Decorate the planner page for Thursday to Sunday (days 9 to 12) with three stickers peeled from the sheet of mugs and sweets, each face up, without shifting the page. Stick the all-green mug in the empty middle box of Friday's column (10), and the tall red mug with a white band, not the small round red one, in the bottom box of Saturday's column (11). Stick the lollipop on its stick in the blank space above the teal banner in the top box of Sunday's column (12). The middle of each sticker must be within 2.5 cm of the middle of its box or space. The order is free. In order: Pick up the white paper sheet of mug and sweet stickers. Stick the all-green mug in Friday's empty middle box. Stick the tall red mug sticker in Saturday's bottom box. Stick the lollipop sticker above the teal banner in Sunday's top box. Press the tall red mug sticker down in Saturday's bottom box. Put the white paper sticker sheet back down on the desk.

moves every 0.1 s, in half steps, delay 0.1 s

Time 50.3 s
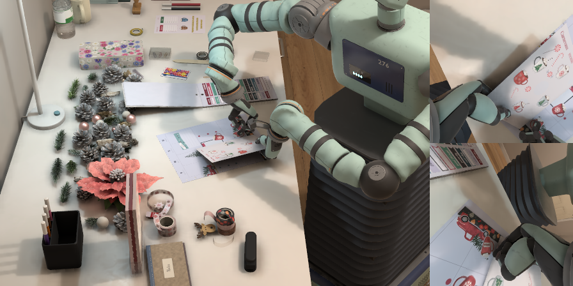C540 R521818646479594475597523503000t518537568i515536602m505537563e513771726 L532815631460546580478411540000t513466604i518460605m505458604e598779555

R501486512519506512500i499503501
R501494514523506512500
R501500514521508512500
R503508512515506509500
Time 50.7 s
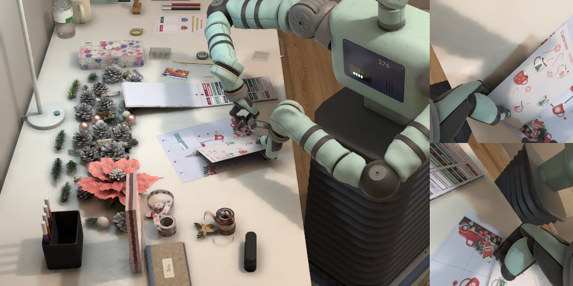C540 R520816649468595492595532502000t518537568i515538604m505537563e507764721 L532815630460546580478411540000t513466604i518460605m505458604e598779555

R503512508511502505500i500501501
R502512504506502503500
R502508502
Ri500501501 Lt508466479
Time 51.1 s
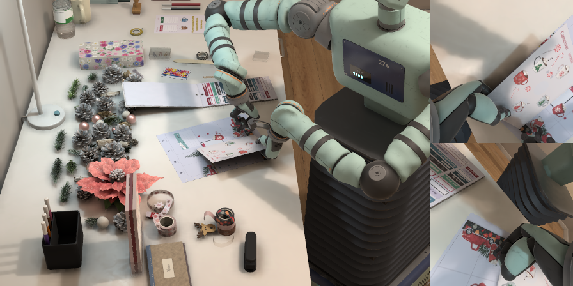C540 R520819651466594498594534502000t518537568i515539604m505537563e507765720 L532815630460546580478411540000t513466604i518460605m505458604e598779555

hold
hold
hold
R502500500
R502504500
